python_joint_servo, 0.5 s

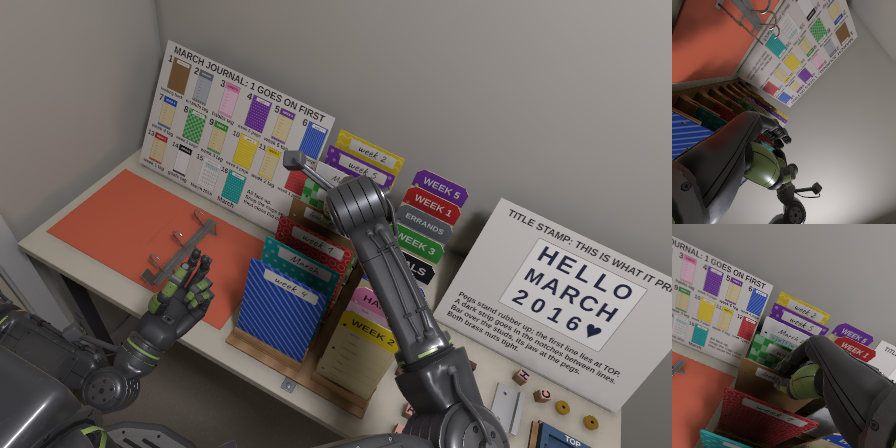R joints 70 50 -62 108 56 -73 62, 542 -175 237, 3 26 -97, 100 -5 2, 0, tips 15 39 125, 24 53 126, 7 53 126, -10 40 66, -21 39 60. L joints 21 14 -90 102 89 84 84, 357 -29 206, 50 -17 85, -86 -5 50, 31, tips 15 -24 124, 24 -70 125, 6 -70 125, -10 -40 67, -22 -39 60. Torso joints 461. Base. Camera 62 -296 824, 62 13 -77, 42 -89 19
right.servo_j([1.220, 0.875, -1.084, 1.893, 0.985, -1.275, 1.085])
right.gripper.move(0.000)
right.move_thumb(0.015, 0.039, 0.125)
right.move_index(0.024, 0.053, 0.126)
right.move_middle(0.007, 0.053, 0.126)
right.move_ring(-0.010, 0.040, 0.066)
right.move_little(-0.021, 0.039, 0.060)
left.servo_j([0.372, 0.244, -1.562, 1.777, 1.551, 1.463, 1.465])
left.gripper.move(0.031)
left.move_thumb(0.015, -0.024, 0.124)
left.move_index(0.024, -0.070, 0.125)
left.move_middle(0.006, -0.070, 0.125)
left.move_ring(-0.010, -0.040, 0.067)
left.move_little(-0.022, -0.039, 0.060)
torso.move(0.461)
base.move(0.000, 0.000, 0.000)

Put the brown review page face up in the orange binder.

right.servo_j([1.306, 0.856, -1.078, 1.867, 1.040, -1.331, 1.066])
right.move_thumb(0.020, 0.077, 0.105)
right.move_index(0.019, 0.034, 0.116)
right.move_middle(0.005, 0.037, 0.115)
right.move_ring(-0.010, 0.040, 0.061)
right.move_little(-0.020, 0.040, 0.055)
left.servo_j([0.372, 0.245, -1.562, 1.779, 1.551, 1.463, 1.464])
left.move_thumb(0.015, -0.023, 0.124)
left.move_middle(0.006, -0.069, 0.125)
left.move_little(-0.021, -0.039, 0.060)
